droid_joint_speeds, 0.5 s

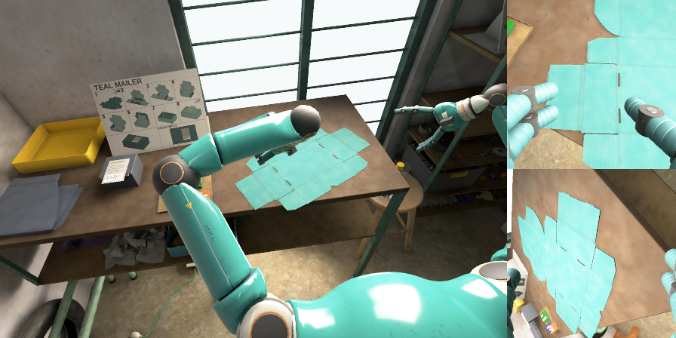R joints 76 77 -4 87 -84 87 -18, 623 -335 974, 47 50 -72, -53 -49 -69, 126, tips 0 -75 146, 12 74 147, -12 74 147. L joints 148 63 -84 108 -94 99 8, 562 144 1007, 51 24 -82, 43 -90 0, 60, tips 0 39 145, 12 -38 146, -12 -38 146. Torso joints 309. Base. Camera -26 225 1562, 69 -2 -72, -11 -99 -7

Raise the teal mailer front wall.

[0.63, -0.15, -0.74, -0.15, -0.12, -0.10, -0.71, 0.00, 0.000, 0.000, 0.000, 0.000, 0.000, 0.000, 0.000, 0.000, 0.000, 0.00, 0.00, 0.00, 0.00, 0.00, 0.00, 0.00, 0.52, 0.000, 0.000, 0.000, 0.000, 0.000, 0.000, 0.000, 0.000, 0.000, 0.001, 0.000, 0.000, 0.000]
